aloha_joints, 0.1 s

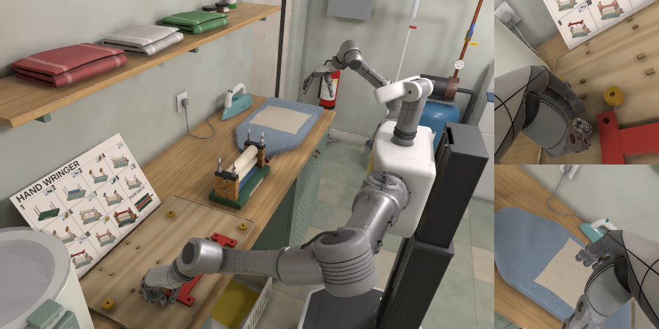R joints -15 83 55 127 91 -94 29, 412 -533 1106, 0 0 -100, 100 0 0, 104, tips 9 -10 133, 25 112 135, 7 113 135, -11 113 131. L joints 95 103 -122 111 55 -29 65, 583 588 900, 5 1 -100, -97 -23 -5, 31, tips 15 -27 134, 26 -74 136, 7 -74 135, -11 -44 71. Torso joints 623. Base. Camera 164 1111 1747, 28 -79 -54, -93 -35 3
[1.658, 1.801, -2.134, 1.937, 0.958, -0.511, 1.129, 0.30, 0.015, -0.027, 0.134, 0.026, -0.074, 0.136, 0.007, -0.074, 0.135, -0.011, -0.044, 0.071, -0.259, 1.449, 0.960, 2.221, 1.594, -1.640, 0.500, 1.00, 0.009, -0.010, 0.133, 0.025, 0.112, 0.135, 0.007, 0.113, 0.135, -0.011, 0.113, 0.131, 0.623, 0.000, 0.000, 0.000]

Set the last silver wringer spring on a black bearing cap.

[1.625, 1.790, -2.135, 1.928, 0.903, -0.483, 1.180, 0.30, 0.015, -0.027, 0.134, 0.026, -0.074, 0.136, 0.007, -0.073, 0.136, -0.011, -0.044, 0.070, -0.259, 1.448, 0.960, 2.221, 1.594, -1.641, 0.500, 1.00, 0.009, -0.010, 0.133, 0.025, 0.112, 0.135, 0.007, 0.113, 0.135, -0.011, 0.113, 0.131, 0.623, 0.000, 0.000, 0.000]
